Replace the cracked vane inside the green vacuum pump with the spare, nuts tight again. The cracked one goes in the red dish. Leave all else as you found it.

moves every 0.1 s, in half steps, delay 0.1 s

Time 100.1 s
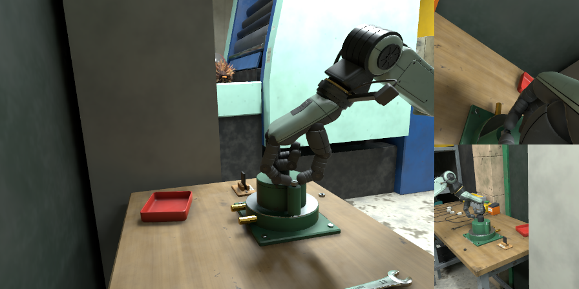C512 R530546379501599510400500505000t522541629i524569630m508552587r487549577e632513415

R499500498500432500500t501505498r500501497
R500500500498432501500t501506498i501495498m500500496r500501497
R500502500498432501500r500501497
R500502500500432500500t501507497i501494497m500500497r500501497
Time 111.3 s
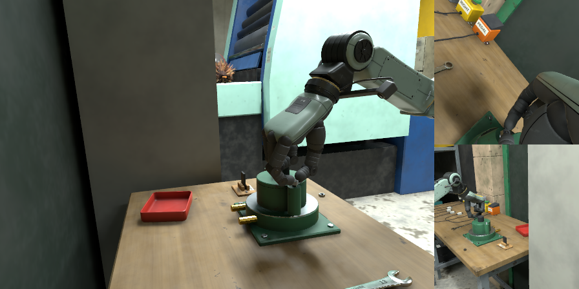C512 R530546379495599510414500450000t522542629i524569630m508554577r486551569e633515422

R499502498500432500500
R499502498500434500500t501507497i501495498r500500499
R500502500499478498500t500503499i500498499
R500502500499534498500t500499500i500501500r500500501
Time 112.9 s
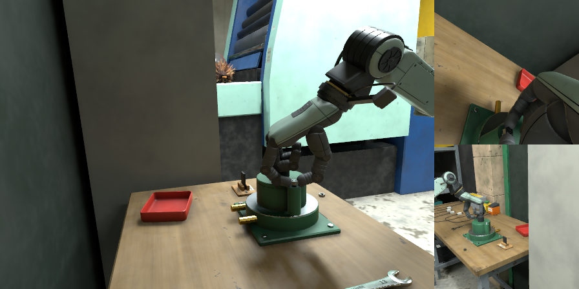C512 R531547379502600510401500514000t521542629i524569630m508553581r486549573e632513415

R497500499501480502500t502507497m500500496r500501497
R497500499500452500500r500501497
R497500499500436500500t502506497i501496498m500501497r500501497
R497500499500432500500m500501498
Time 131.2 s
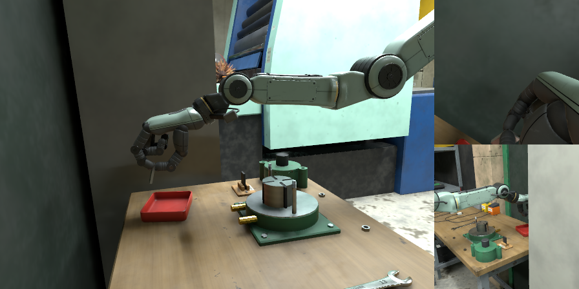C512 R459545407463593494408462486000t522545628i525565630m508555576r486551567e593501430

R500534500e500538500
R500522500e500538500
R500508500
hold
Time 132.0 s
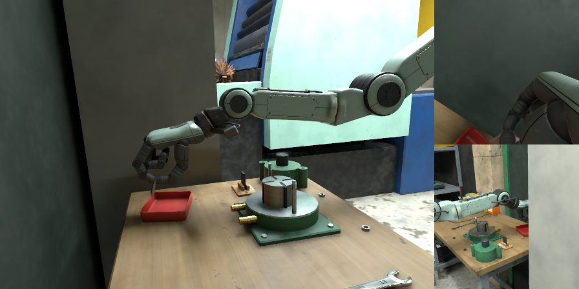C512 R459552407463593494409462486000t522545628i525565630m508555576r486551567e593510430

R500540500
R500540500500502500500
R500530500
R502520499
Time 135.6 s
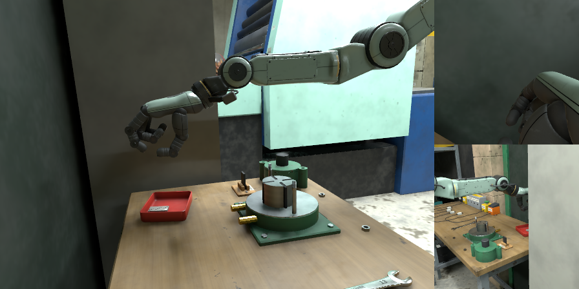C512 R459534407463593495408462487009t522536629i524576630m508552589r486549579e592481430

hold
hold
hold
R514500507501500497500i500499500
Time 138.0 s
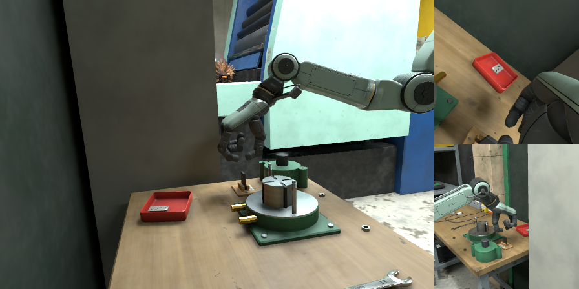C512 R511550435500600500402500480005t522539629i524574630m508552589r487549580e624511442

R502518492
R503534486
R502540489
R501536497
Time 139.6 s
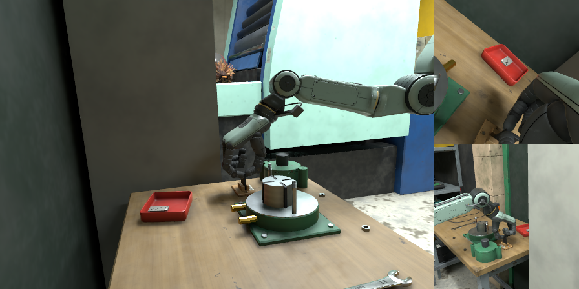C512 R512560433500600500402500480000t522545629i525566631m508552589r487549579e626513441

R506430491498472501500t500507497i501493497m500500496r500500497
R517412475496448501500m500500496r500500497
R528408452494426502500m500500496r500500497
R541426432494412502500m500500496r500501497
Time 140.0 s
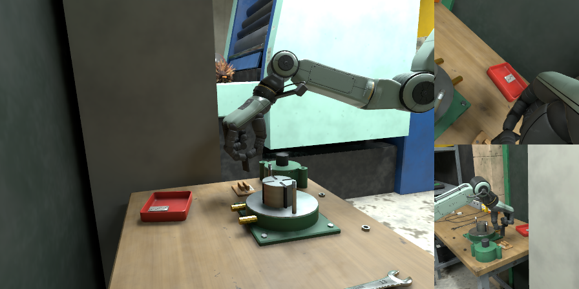C512 R515543429499600498412498452000t522546628i525565631m508552583r487549574e621509443

R552452415494404502500m500500496r500501497
R560474405492402503500
R560488403491406501500m500501497r500501497
R558502409493420500500
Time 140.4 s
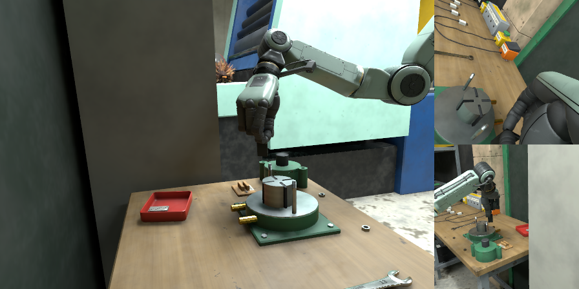C512 R526534410499600494465494406000t522546628i525565631m508553578r487550570e613504440

R549512422494436499500
R534520446496456498500t502506497m500501499r500501498
R517522472497474499500
R507516488
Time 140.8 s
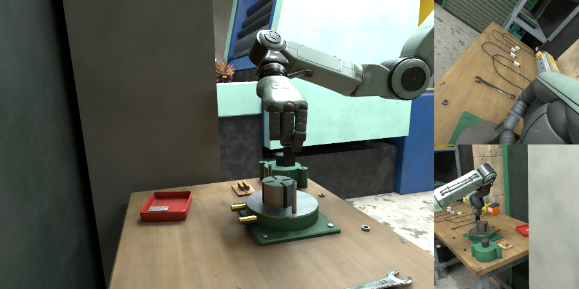C512 R535537395501600491507491401000t522546628i525565631m508554576r487551568e610502435

R503506498
hold
hold
R500510500496500501500
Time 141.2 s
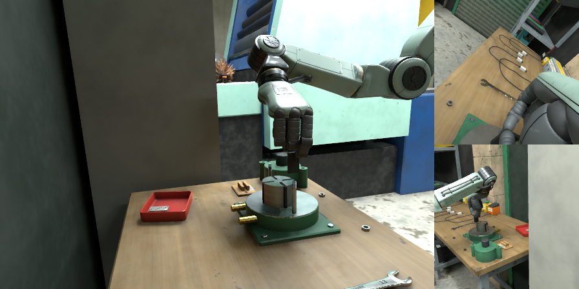C512 R536538394502600491509491401000t522546628i525565631m508554576r487551567e610502435

R500518500493500500500
R500518500
R500518500
R500524500
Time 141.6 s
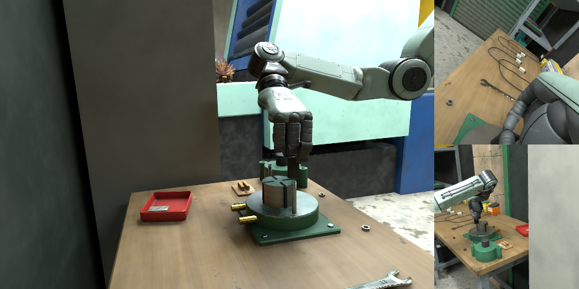C512 R536542394502599487509487401000t522546628i525565631m508554576r487551567e611503436

R499528498
R500532500
R500532500
R500526500
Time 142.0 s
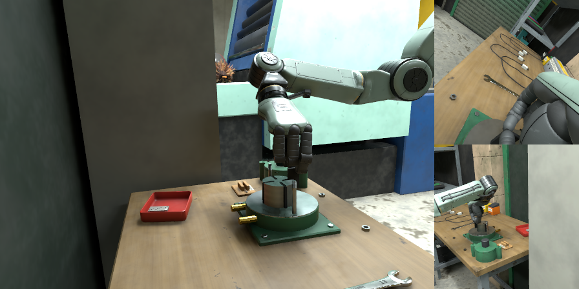C512 R536547394502599488509487401000t522546628i525565631m508554576r487551567e612503436

R500520500
R500516500
R500510500
hold
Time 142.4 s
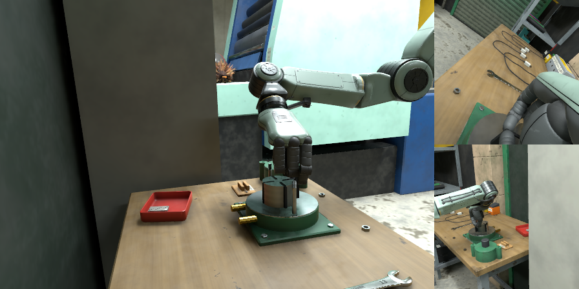C512 R535553394502599488509487401000t522546628i525565631m508554576r487551567e612503436

Rt501506498i502493496
hold
hold
Rt500503499i500496498
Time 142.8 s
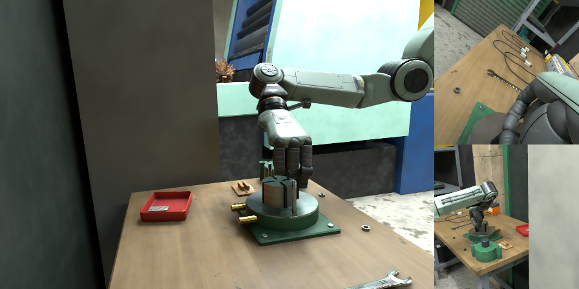C512 R535553394502599488509487401000t522546628i526565631m508554576r487551567e612503436

Rt500499500i499500500
Ri499501500
R500502500t500499500
Rt500499500i500501500
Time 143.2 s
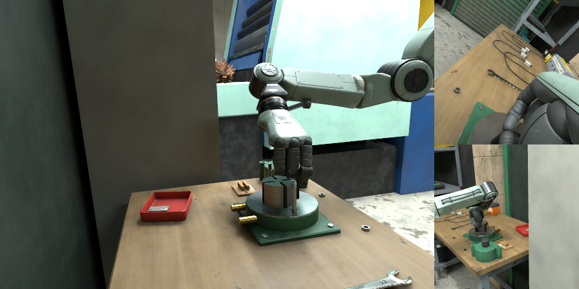C512 R535553394502599488509488401000t522545628i525566631m508554576r487551567e612503436

Rt500498500i500502500
Rt500494500i499506500m500500501r500500501
Ri499507500m500499506r500498506
Rt500497500i499505500m500498509
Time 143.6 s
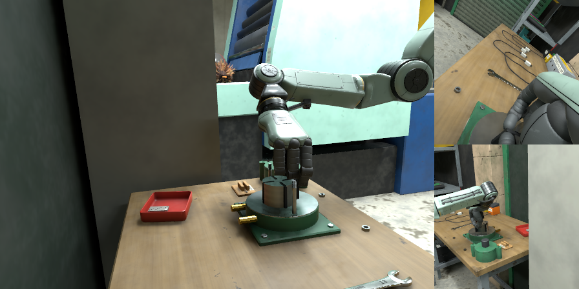C512 R535553394502599488509487401000t522542628i525568631m508554576r487551567e612503436

Rm500498509r500499506
R500492500m500500507r500499507
R500476500m500500503r500499506
R501462509500504500500t501497501i500503500m500500503
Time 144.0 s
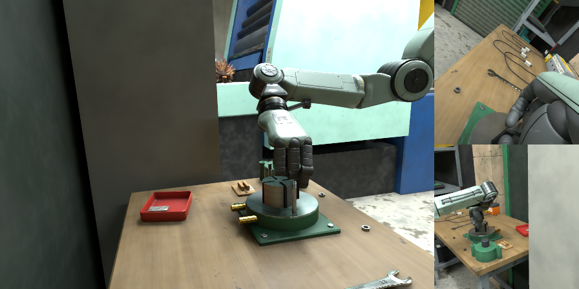C512 R536552394502599488509487401005t522539628i524574631m508552587r487549577e612503436

R502452528503510501500t500494501i499506500r500500502
R505458554504520499500t500491501i499509500
R505476580506534498500t500490500i499510500
R506492599505542497500t500492500i499508499
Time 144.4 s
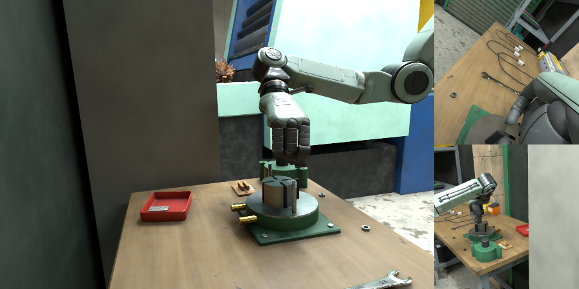C512 R536543400500599489501489401013t522534629i523579631m508552589r487548579e615505438

R506500607508548497500
R506504607509552496500
R506508607509552496500
R504508600509544499500
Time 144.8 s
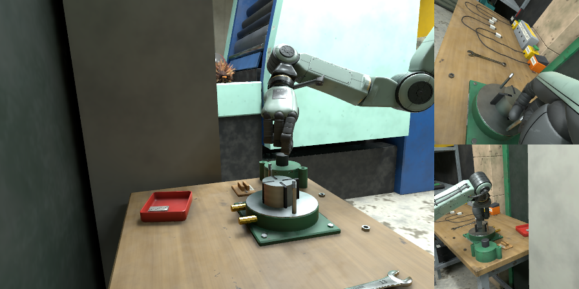C512 R538542423500600494465495407024t522526629i522587630m508552589r487549580e625512446

R504506589506534498500
R503504570506524498500
R503504548504516499500
R502504528503508501500
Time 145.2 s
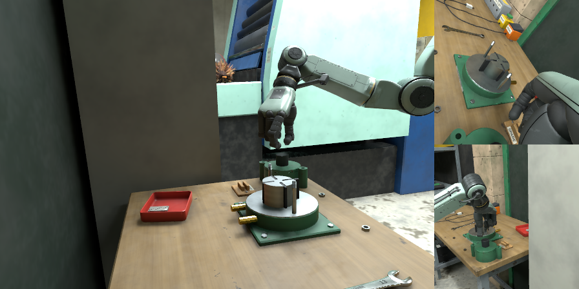C512 R539544445500600499439499420025t522526629i522587630m508552589r487549580e632515452

hold
R498500501502500499500
hold
hold
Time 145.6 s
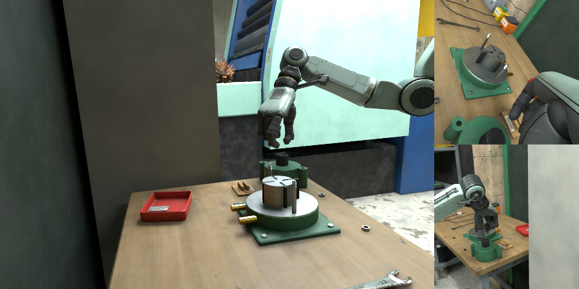C512 R539544447500600500438500422025t522526629i522587630m508552589r487549580e632515452

R500518500500502500500
R500534500
R502540499500502500500
R500536500
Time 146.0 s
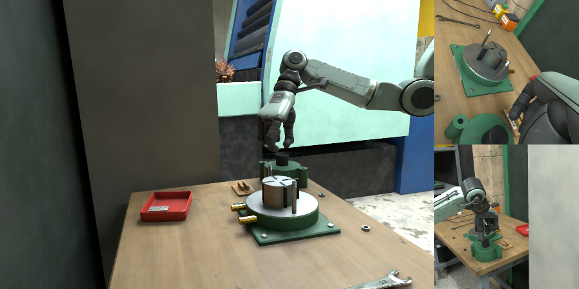C512 R539549447501600500437500422025t522526629i522587630m508552589r487549580e634516451

R500528500
R500518500
hold
hold
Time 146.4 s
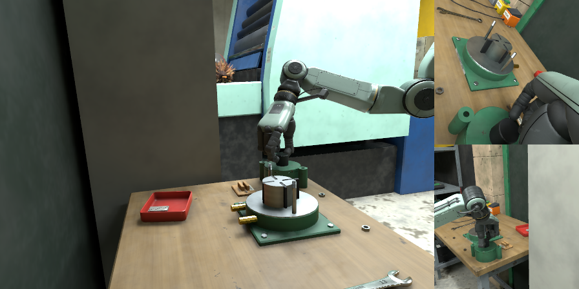C512 R539554447501600500436500423025t522526629i522587630m508552589r487549580e635516451

R500500500t500502499i500499500
Rt500505499i500495500
Rt500505500
Ri501495500
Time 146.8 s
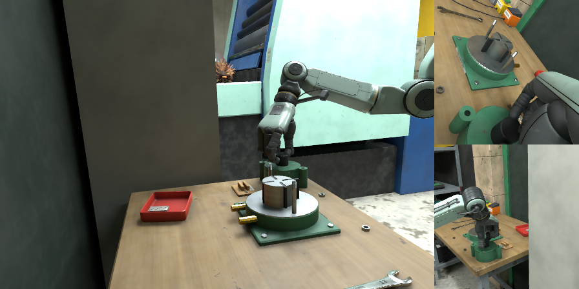C512 R539554447500600500437500423020t522529628i522584630m508552589r487549580e635516451

Ri500496500
Rt500497500i500496501
Rt500499499i500498500
Rt501506497i501494497m500500497r500500497
Rt501512496i502489495m500500496r500500496
Rt501513496i502488494
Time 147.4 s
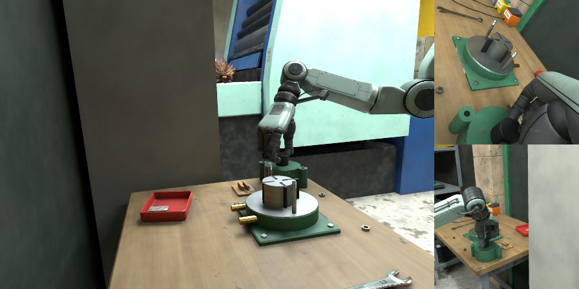C512 R539554447501600500436500423016t522531628i523579630m508552588r487549578e635516451

Rt501514496i502486495m500500496r500500497
Rm500500496r500500497
Rt501514495i502485494m500500496r500500497
Rm500500496r500500497
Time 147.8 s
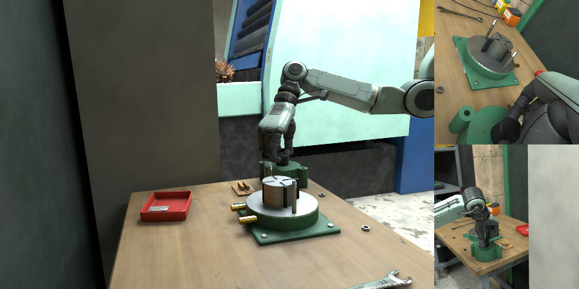C512 R539554447500600500436500423014t522533628i523579630m508552583r487549574e635516451

Ri503484493m500500496r500501497
R500498500t501514495m500500496r500501497
R500488500m500501497r500501497
R499474498500502500500
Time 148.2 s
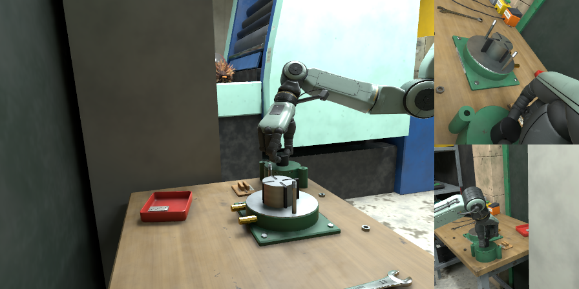C512 R539554447501600500436500423014t522533629i523579630m508552578r487550570e635516451

R498448497501506502500m500502498r500501498
R499426491501512502500
R497410478500518500500
R495408463499522498500t502515494r500501499
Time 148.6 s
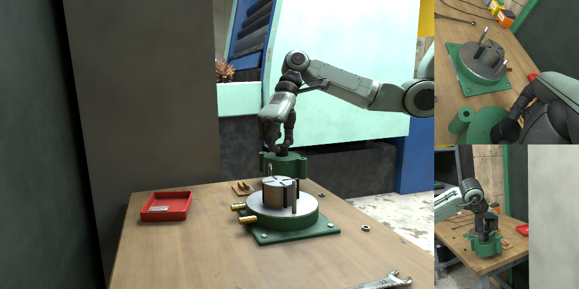C512 R539543445500600500431500427015t522532629i523579631m508554576r487551568e633516450

R489422447499526498500
R486438432500530500500
R484454422500530500500
R484466415500530500500
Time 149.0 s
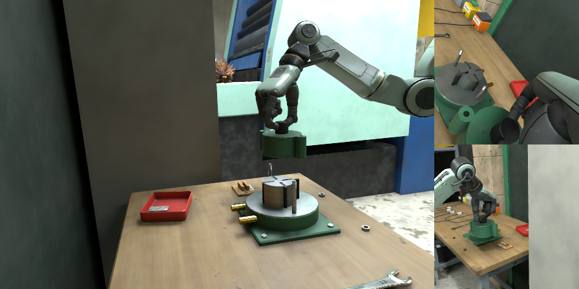C512 R536528435500600500419501441015t522532629i523579631m508554575r487551567e631515446

R484478410500530500500
R484486410498530501500
R484492410498528501500
R483494413499526503500
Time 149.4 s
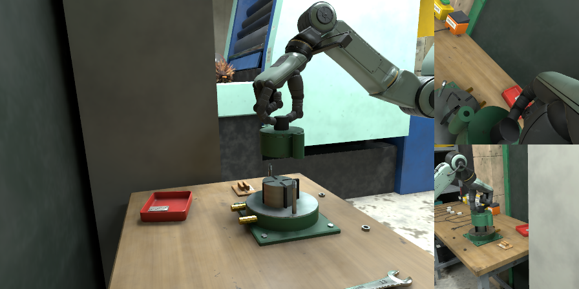C512 R532524413501600500407501464015t522532629i523579631m508554575r487551567e629514434

R486496421501520502500
R488498431500516500500
R492502452498510501500
R496504472498506501500
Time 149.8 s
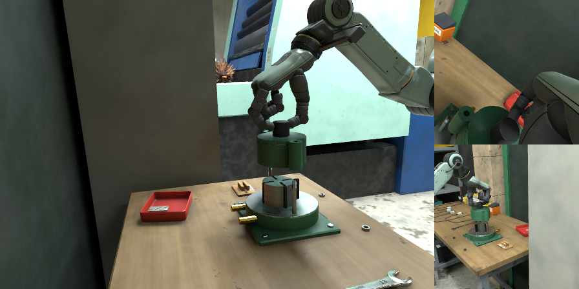C512 R528524397501600500403501478015t522532629i523579631m508554575r487551567e627512427

R498500489
hold
R501496502
hold
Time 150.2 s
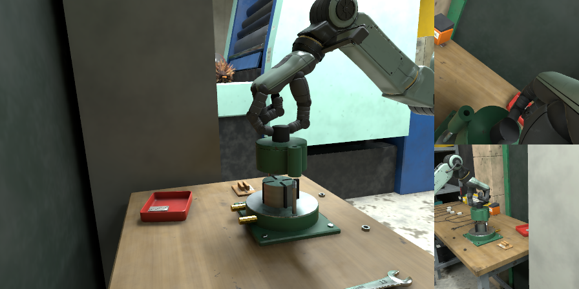C512 R527525394501600500402501480015t523532629i523579631m508554575r487551567e627512425

hold
R501502502
R501510502
R501516502
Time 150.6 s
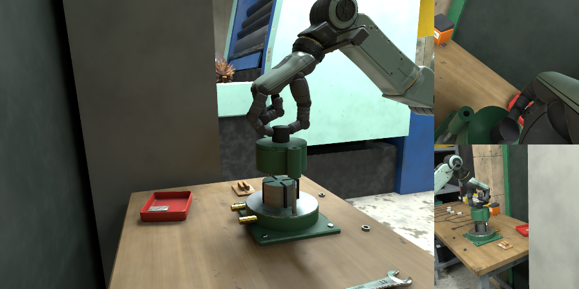C512 R527526394500600500402500480015t523532629i523579631m508554575r487551567e627512425

R501518502
R503524501
R503526501
R501516502
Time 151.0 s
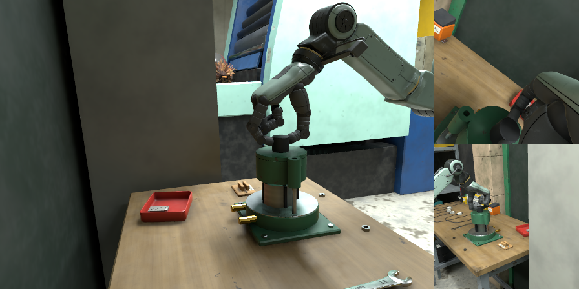C512 R528533394501600500402501480015t523532629i523579631m508554575r487551567e630514426

hold
hold
R502494499
hold
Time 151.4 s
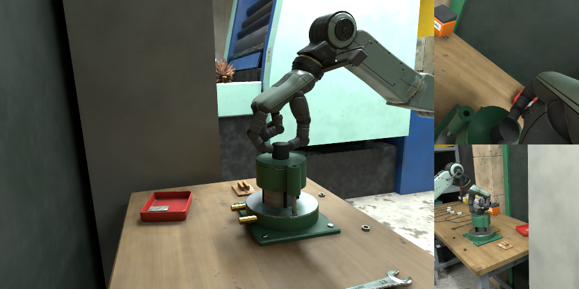C512 R527534394500600500402500480015t523532629i523579631m508554575r487551567e630514426

hold
hold
R503494501
hold
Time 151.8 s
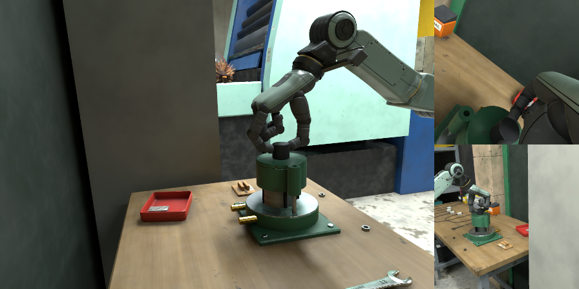C512 R527534394500600500402500480015t523532629i523579631m508554575r487551567e630514426

hold
hold
R500514500
R500534500
R501538502
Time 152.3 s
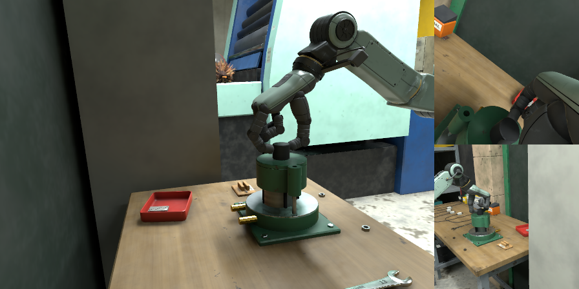C512 R528537394501600500402501480015t523532629i523579631m508554575r487551567e632515427

R501526502
R503516501
R502512499t501511496i502488495
Rt500504499i501496499
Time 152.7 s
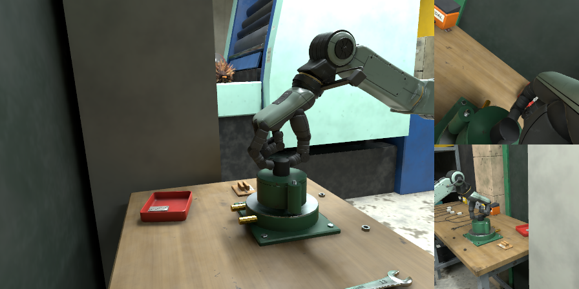C512 R528544394501600500402501480015t523532629i523579631m508554575r487551567e634516427

Rt500499500i500500501
Ri500501500
R501500502t500499499
Ri500500499
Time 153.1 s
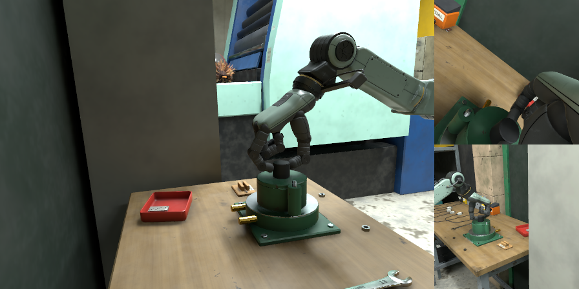C512 R528544394500600500402500480018t522531629i523581632m508554575r487551567e634516427

Rt500497500i499502499
Rt500493501i499507499m500499504r500499504
Rt500493500i499508498m500498508r500498506
Rt500497499i500505499m500498509r500499507
Rt500500499i500501500m500499509r500499507
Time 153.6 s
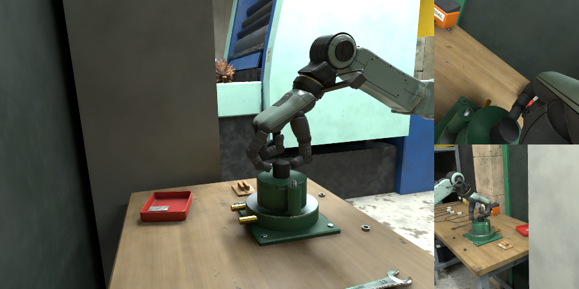C512 R528544394500600500402500480026t522525630i522587630m508553579r487550570e634516427

Rm500500506r500499506
Rr500499505
Ri500499500m500500502
hold
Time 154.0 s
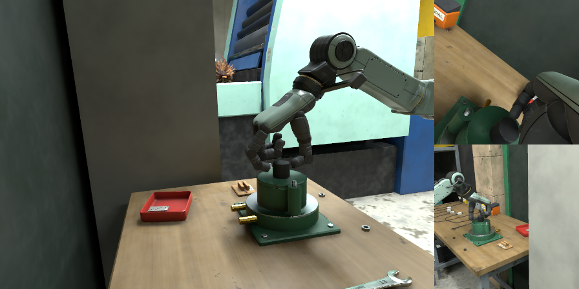C512 R528544394500600500402500480026t522525629i522588630m508552588r487549579e634516427

Rm500500501
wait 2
R500502500
hold
R500500500
hold
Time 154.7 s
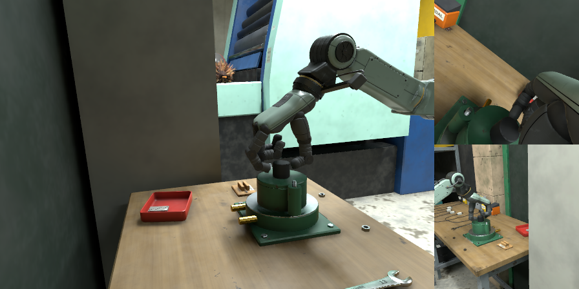C512 R528544394500600500402500480026t522525629i522587630m508552590r487549580e634516427

hold
R500478500t500503500i500497500
R502456503500498500500t500507500i501493500
R522452522499484498500t500510500i501495500
R545460542498468497500t500503500i501495500
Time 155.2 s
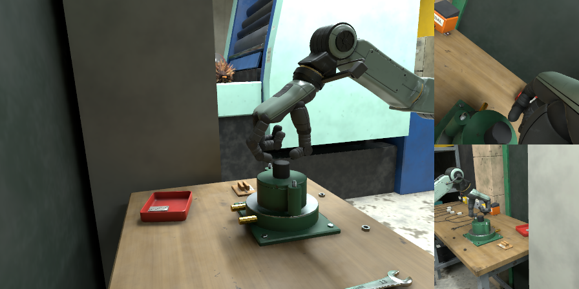C512 R530537396501600500403500475017t522531629i523582630m508552590r487549580e633515428

R564482561497454495500t500501500i500496500
R574508569497442495500
R574528569494436494500t500501500
R565542562493434493500t500503500
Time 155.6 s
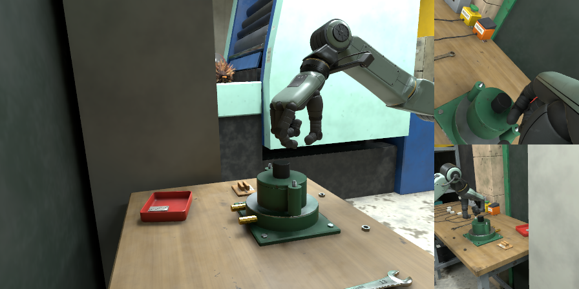C512 R545537409503600498421501439014t522532629i523578630m508552590r487549580e640519438

R554560553496436493500t500502499i500497499m500500499r500500499
R545574542496440493500t500501500i500499500m499500500r500499500
R530576528496450493500i500499500
R517570518497462495500t500504499i500497499m500500498r500500498
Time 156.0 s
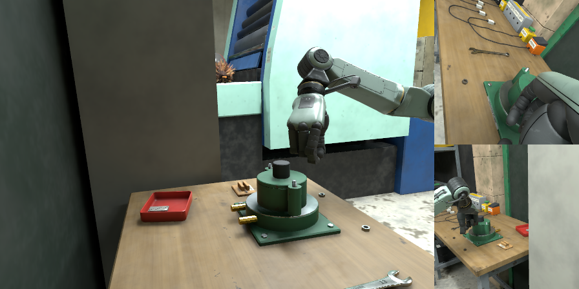C512 R555552418508600497455501411011t522534629i523577630m507552589r487548580e641519443

R508556509499474498500t500501500i500501500m500500501r500501500
R504542502499484498500m500500501r500500501
R502522499
hold
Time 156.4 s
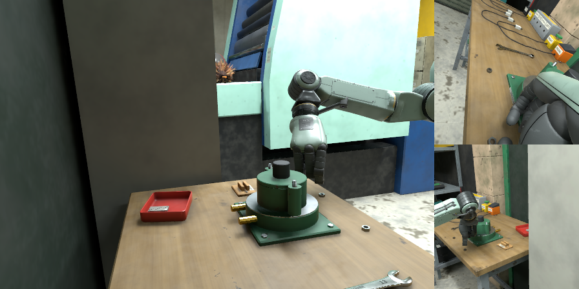C512 R557561420510599497468500405010t522535628i524577630m508552590r487548580e640519443

hold
R506520498501504502500
R512538497501508502500
R511540498500506500500
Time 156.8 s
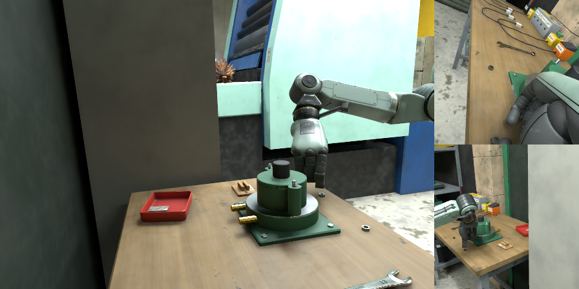C512 R557564419510599497466500406011t522535629i524578630m508552590r487548580e641519443

R503532501
R500522500
R500514500
R500506500
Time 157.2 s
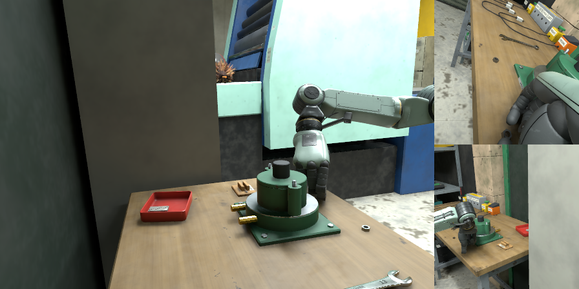C512 R558571419510599496465500406011t522535629i524578630m508552590r487548580e644520443

R500502500
Rt500501500i500499500
Rt500505500i500496500
hold
Ri500496501
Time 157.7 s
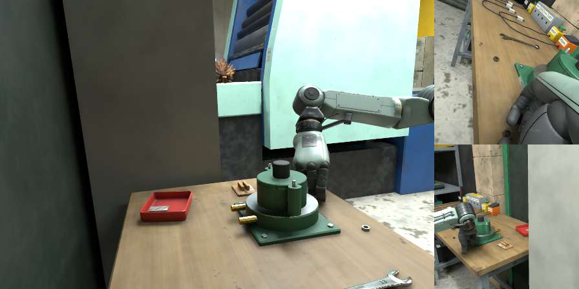C512 R558571419510599497465500406009t522536628i524577630m508552590r487548580e644520443

Ri500496501
Ri500496500
Rt500501500i501495500
Rt500503500i501495500
